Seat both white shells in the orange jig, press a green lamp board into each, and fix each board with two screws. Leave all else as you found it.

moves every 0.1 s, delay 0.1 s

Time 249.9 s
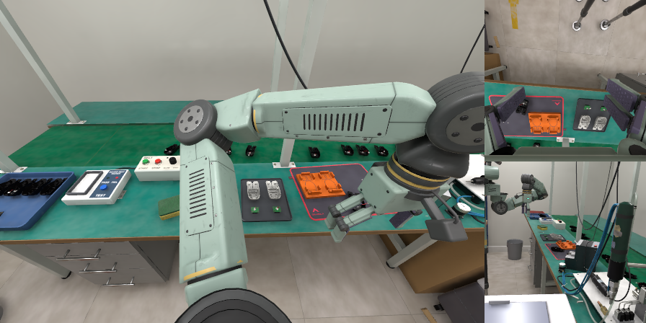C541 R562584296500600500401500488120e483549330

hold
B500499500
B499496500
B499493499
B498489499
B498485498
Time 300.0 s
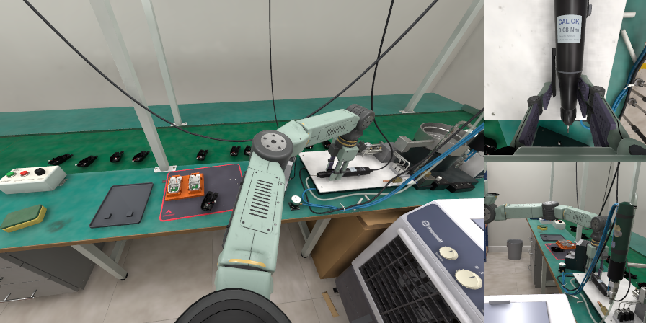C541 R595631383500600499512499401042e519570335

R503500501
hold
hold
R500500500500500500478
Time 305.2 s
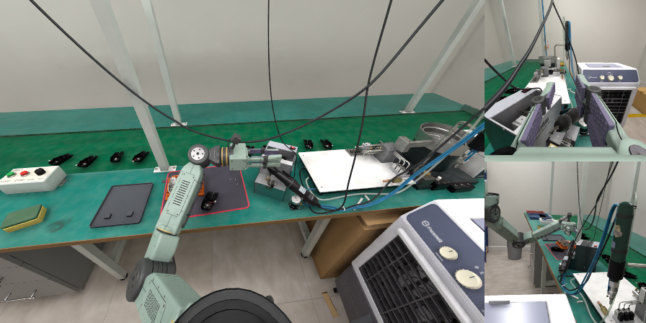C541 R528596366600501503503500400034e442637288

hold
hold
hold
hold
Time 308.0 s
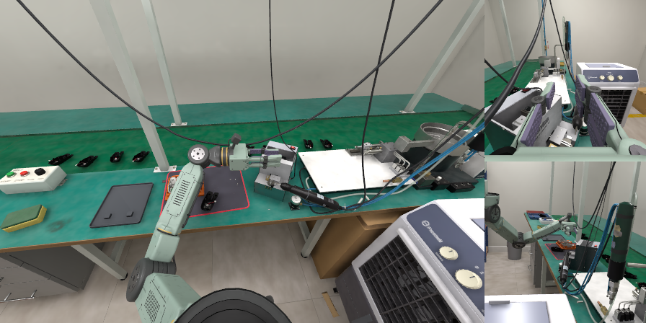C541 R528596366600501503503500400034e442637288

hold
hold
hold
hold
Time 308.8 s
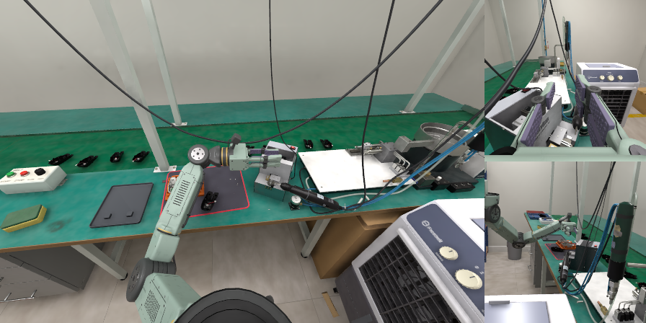C541 R528596366600501503503500400034e442637288

hold
hold
hold
hold
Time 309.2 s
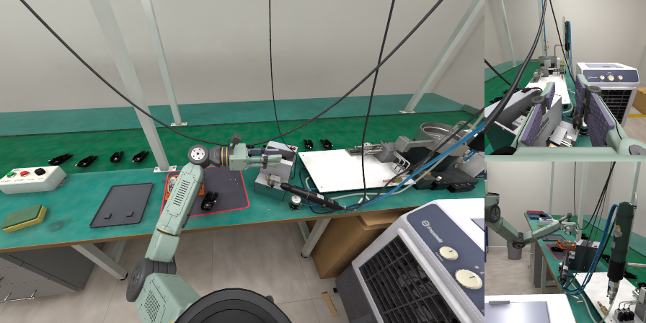C541 R528596366600501503503500400034e442637288

hold
hold
hold
hold
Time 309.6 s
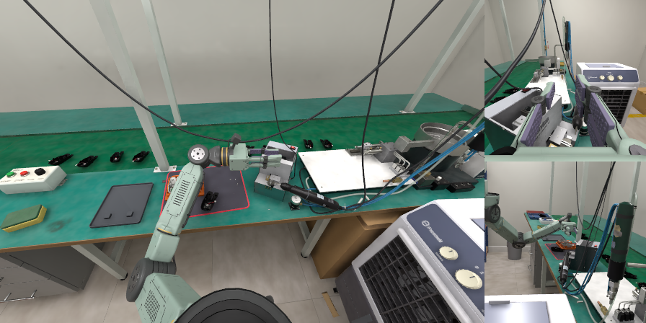C541 R528596366600501503503500400034e442637288

hold
hold
hold
hold
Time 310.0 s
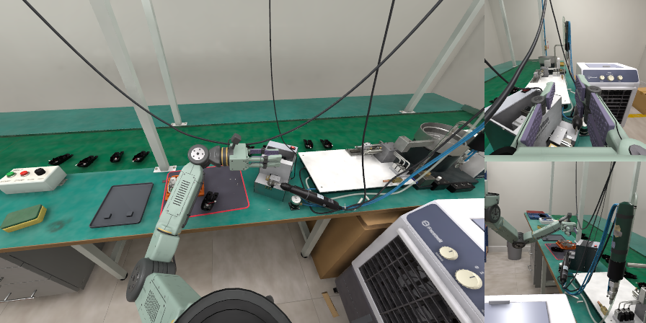C541 R528596366600501503503500400034e442637288

hold
hold
hold
hold
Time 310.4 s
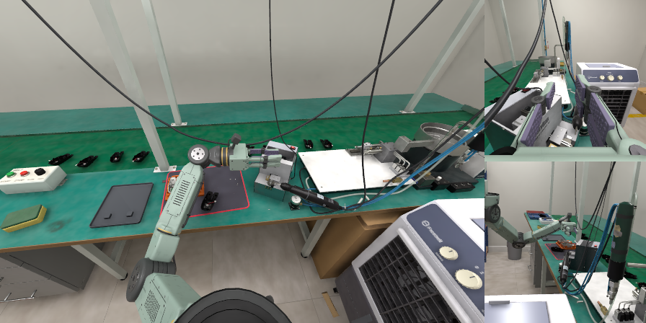C541 R528596366600501503503500400034e442637288

hold
hold
hold
R503500499500501505528
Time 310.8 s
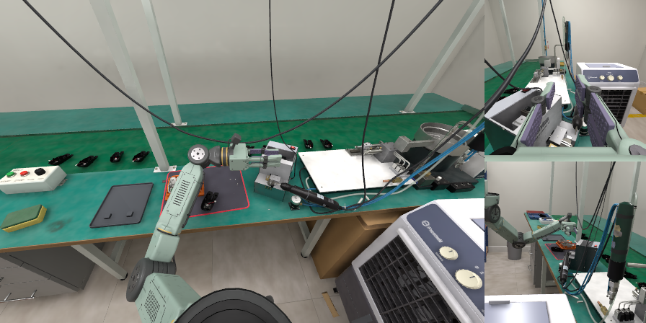C541 R528596366600501503503500400034e442637288

R508501497500502511500
R513501495500503517500
R516502494500504522500
R518502493500504524500
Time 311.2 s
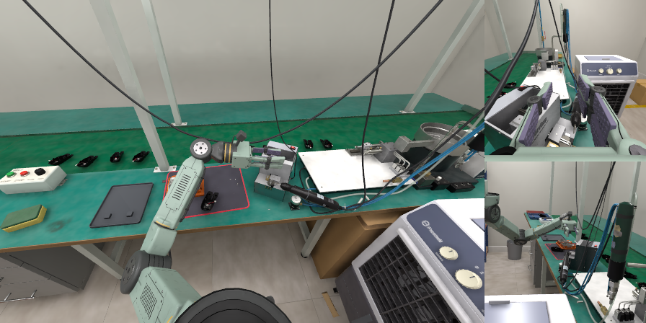C541 R532596365598518499499500400051e437626294

R519503493500504525500
R518503493500504526500
R518502493500504526500
R518502493500504525500
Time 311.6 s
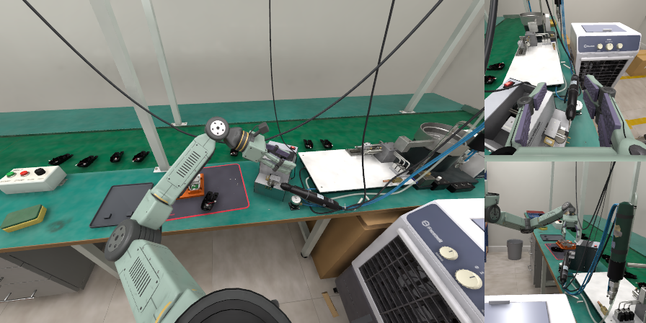C541 R539597362588548494494499400062e435609303

R518501493500505526500
R517502494500504525500
R517503494500504525500
R516505495500504525500
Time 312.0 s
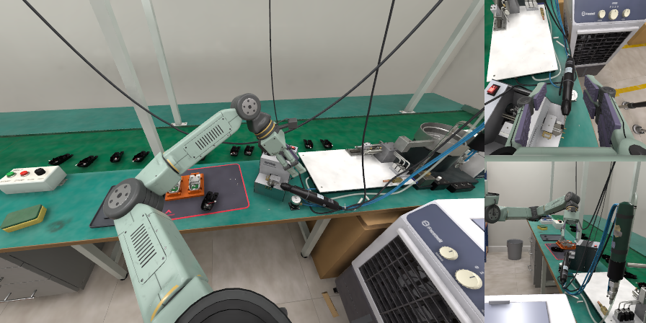C541 R546598360564576489489495401062e441586315

R515507496500504526500
R513510498500504526500
R511512500500504525500
R510515501500504525500
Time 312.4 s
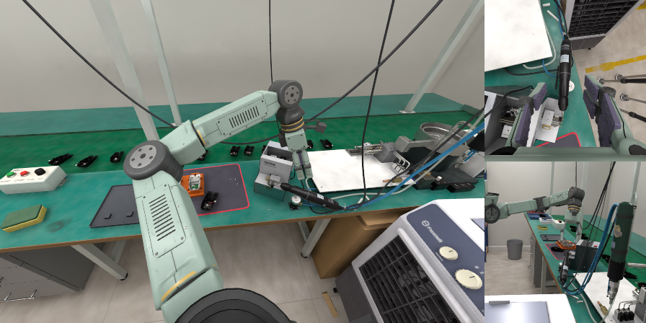C541 R553602358528595486485490402062e461564327

R509517502500504525500
R509518503500504525500
R508518503500505525500
R507518502500504523500e549488506
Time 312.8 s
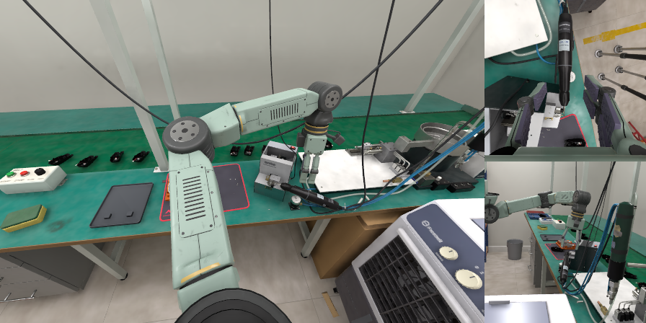C541 R557609359492598484484483403062e482557333

R505517501500503519500e542487502
R501517500501502513500e525492500
R497516499
R496511499
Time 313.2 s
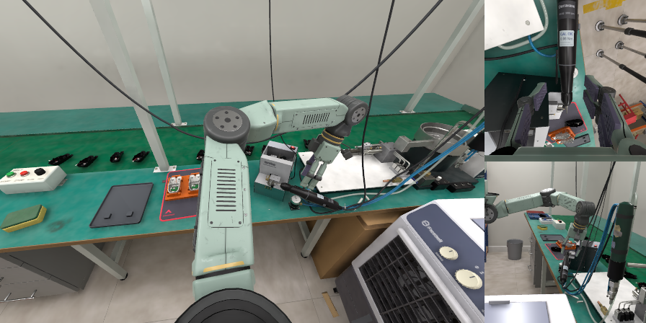C541 R558615359469594485485480403062e494554333

R499504500500500500500
hold
hold
hold
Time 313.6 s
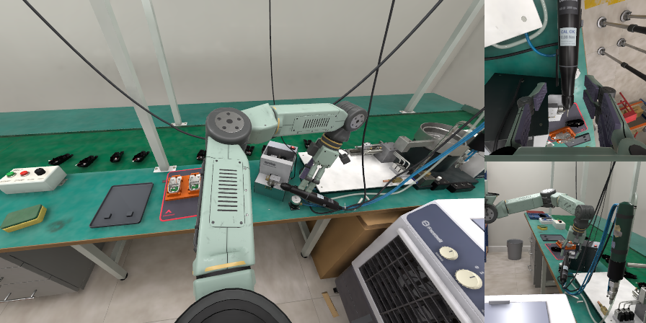C541 R557618359468594486485480403062e494555334

R495506498501500499480
R492512496503500499500
R491516497
R493516497
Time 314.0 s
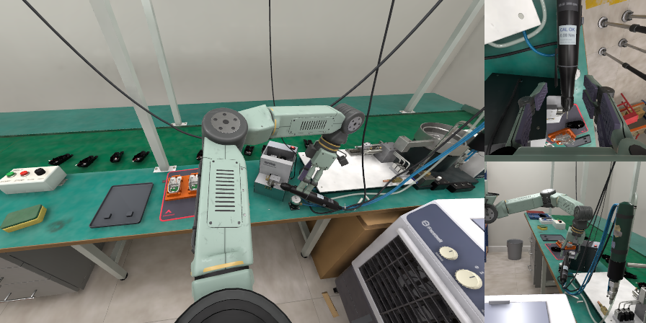C541 R555621358468594488484482403054e490556334

R494516498
R495515498
R498511499
R501507500
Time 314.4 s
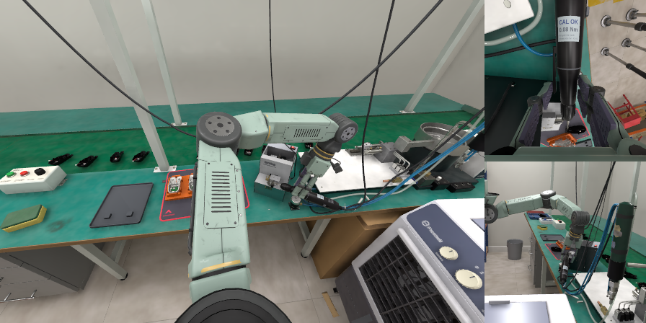C541 R553627358468594488484483403042e488558334

R503504500
R503503499
R502501499
hold
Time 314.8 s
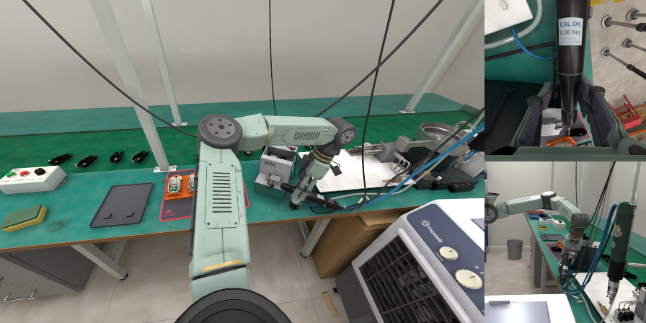C541 R554629357468594488485483403042e489559334

R501500500500500500478
hold
hold
hold
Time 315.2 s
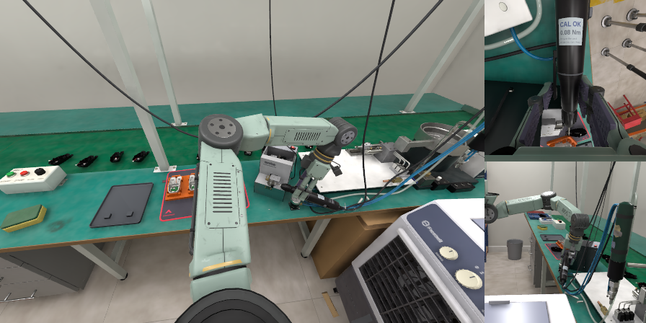C541 R554629357468594488484482403038e489559334

hold
hold
hold
hold
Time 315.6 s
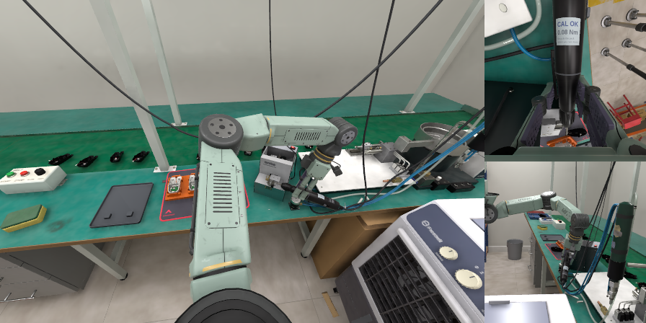C541 R554629357468594488484482403033e489559334

hold
hold
R500491501501500498500
R500481501501500496500
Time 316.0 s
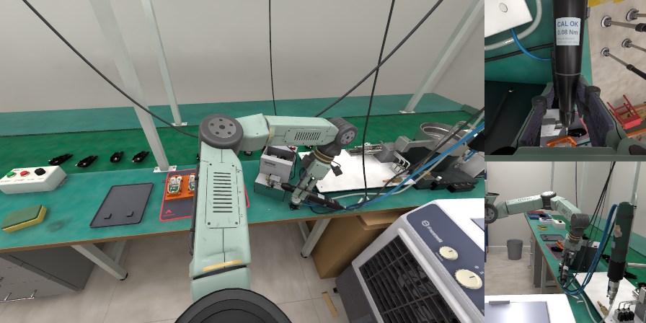C541 R554629357468594488484482403033e489559334

R500473500500499490500
R499472500499497483500
R498474501499496477500
R498475502499496475500
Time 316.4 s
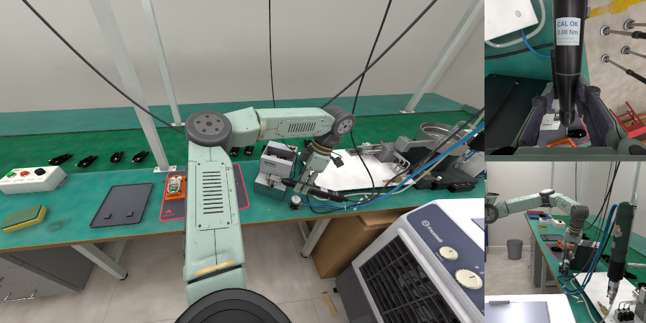C541 R554619357485598488484486402033e476556331

R499475502499496474500
R499475502500496474500
R497476502500496474500
R495478502499496475500
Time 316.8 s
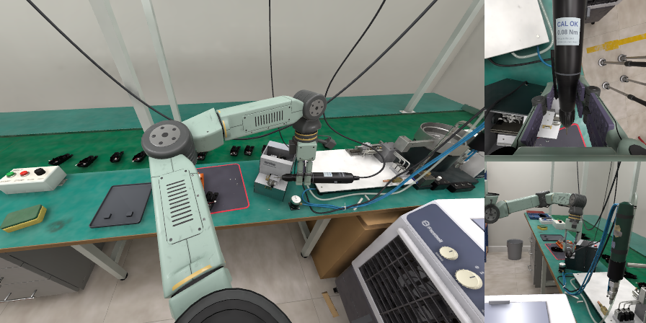C541 R553610358517598488485490402033e462560327

R492479503499496474500
R490481504499496474500
R487484505500496474500
R485486506500496474500
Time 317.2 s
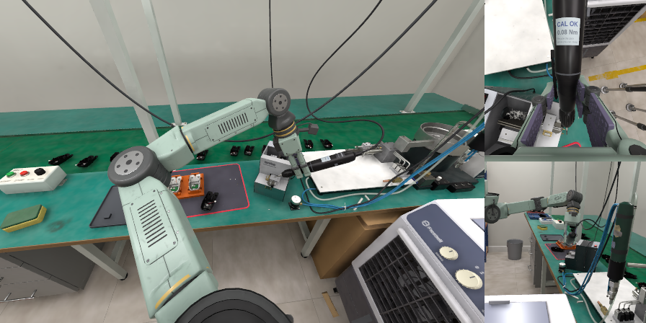C541 R550602359551585489488495401033e446572319

R483487506500496474500
R483488506499497475500
R483489506499497475500
R483489507500496475500
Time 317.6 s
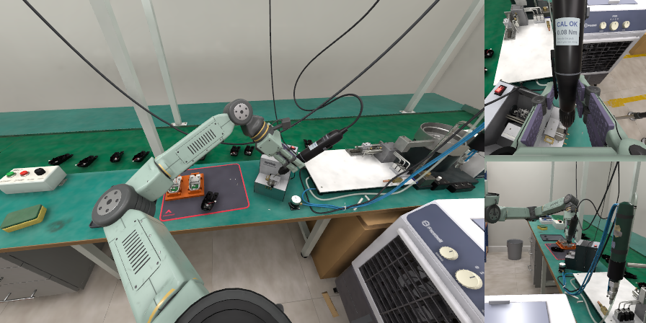C541 R543596362581559493493498400033e434597306

R483492505500496477500
R485496504500497480500
R485500504499497481500
R485503504499497482500
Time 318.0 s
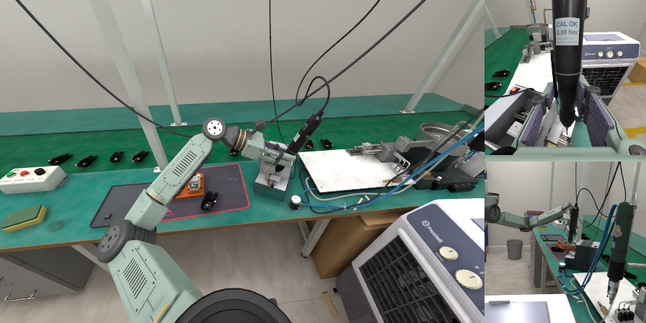C541 R536594364595531498497500400033e433616297

R484504504500497482500
R485505503500498483500
R488504503500498487500
R491503502499499490500
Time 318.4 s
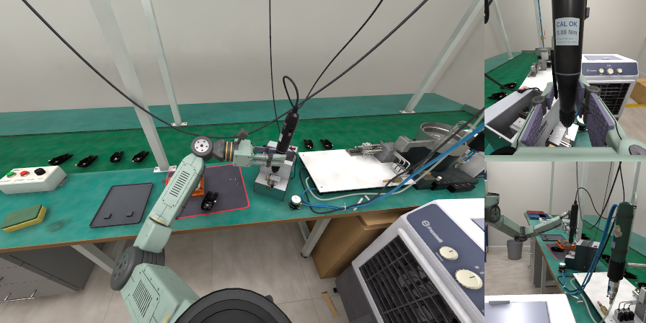C541 R530596366600506501501500400033e438632289

R495501501500499495500
hold
R501499499500500500500
hold
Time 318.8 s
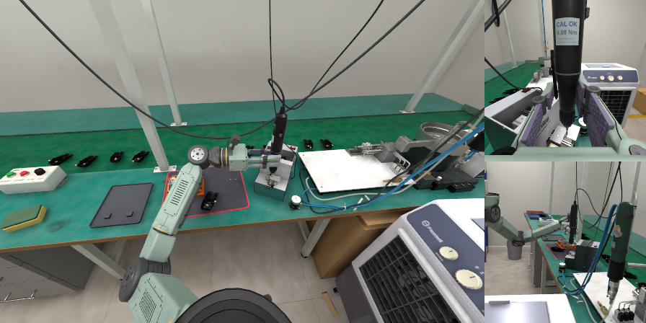C541 R528596366600500502502500400033e440634287

hold
R500499500
hold
hold
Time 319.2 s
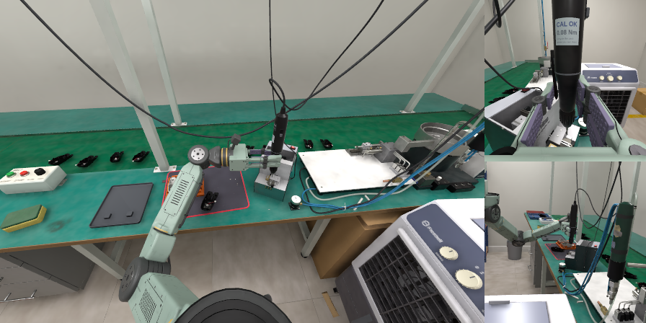C541 R528596366600500502502500400033e440634287

hold
hold
R500503500500500500509
R500507500
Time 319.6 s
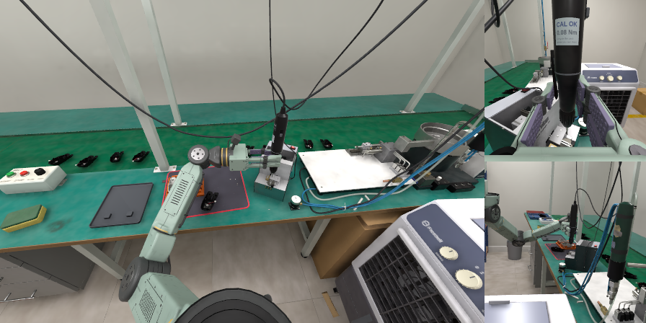C541 R528596366600500502502500400033e440634287

R500506500500500500505
hold
hold
hold
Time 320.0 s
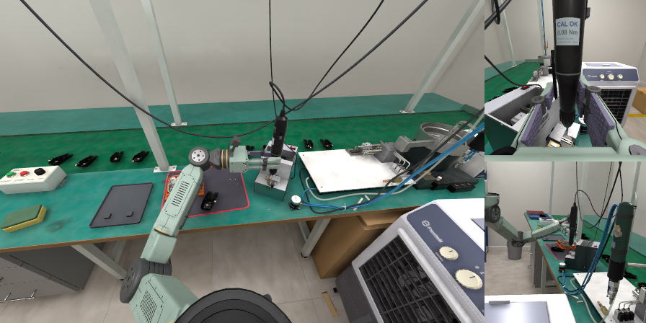C541 R528598366600500502502500400034e440635287

hold
R500499499500500500509
hold
hold
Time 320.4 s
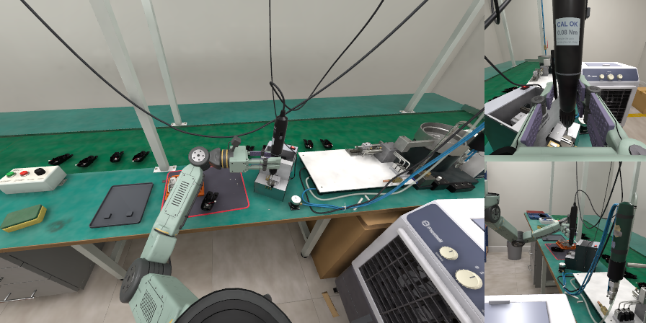C541 R528598366600500502502500400036e440635287

hold
hold
hold
hold
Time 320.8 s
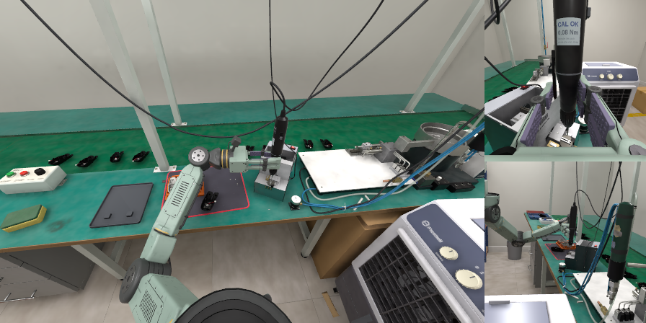C541 R528598366600501502502500400035e440635287

hold
R500504501500500499509
R500508502
R500509502
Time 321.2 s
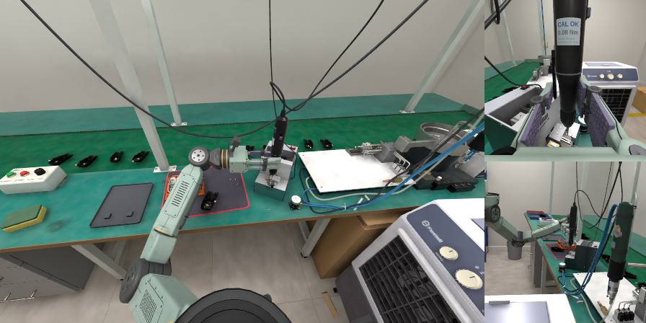C541 R528599366600500502502500400036e440636287

R500507501
R500505500
R500504500
R500502500
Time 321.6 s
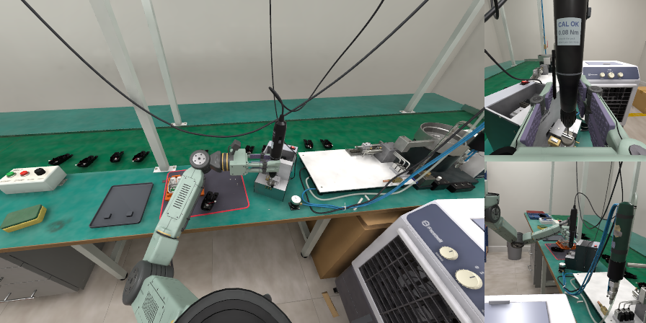C541 R528603367600500502502500400037e441637286

hold
R500498500
R500495499
R499495497
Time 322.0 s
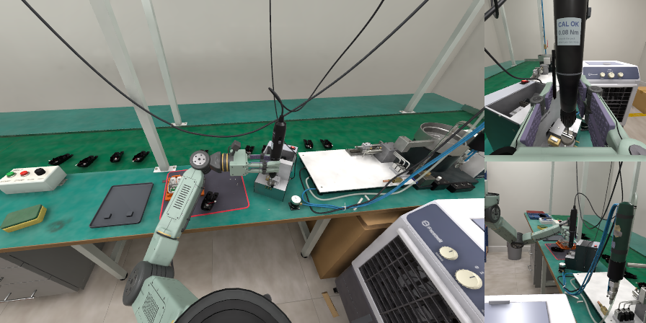C541 R528602367600500502502500400037e442637286

R498497496
R498500497
R499502498
hold
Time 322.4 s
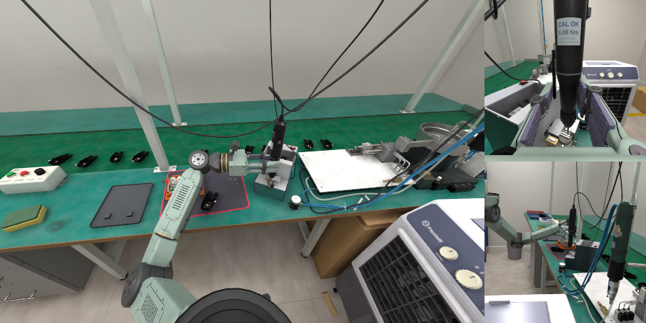C541 R528602365600500502502500400037e441637285

R500499500
R500494500
R500488500
R500489500
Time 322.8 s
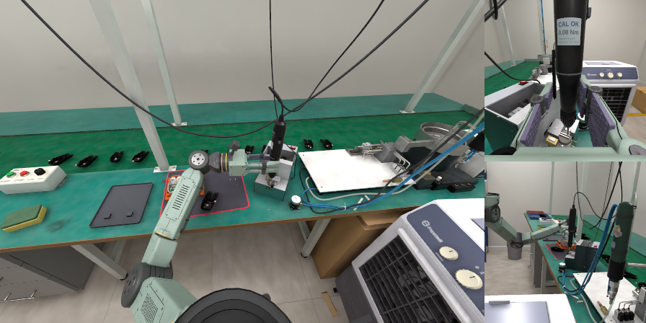C541 R528601365600500502502500400037e441637285

R500495500
hold
hold
hold
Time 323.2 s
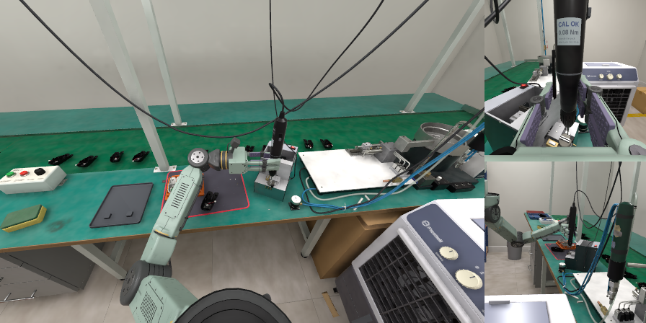C541 R528599365600500502502500400037e440636286

hold
hold
hold
hold
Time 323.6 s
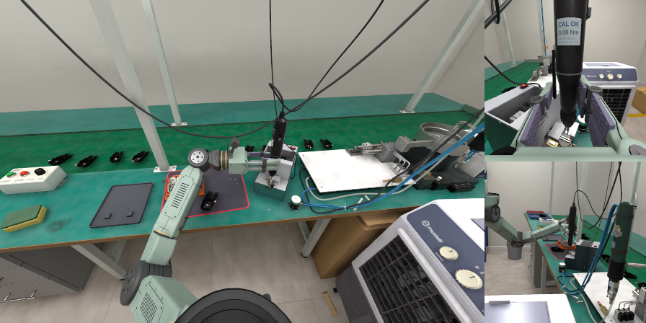C541 R528599365600500502502500400037e440636286

hold
R489498497500499500500
R477497495500498500500
R462497496500492500500e487502474
